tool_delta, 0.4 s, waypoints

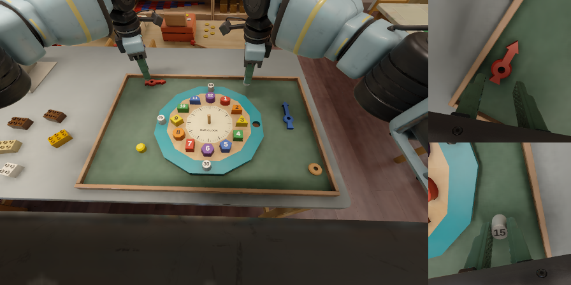R 110 353 452, 1 100 1, 11 -1 99, 20. L -232 358 488, 0 100 0, 34 0 -94, 38. Base. Head 1 60. Camera 421, 0 87 50, 100 0 0

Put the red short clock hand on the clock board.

R485429497501500567494 L500500500 B500500500
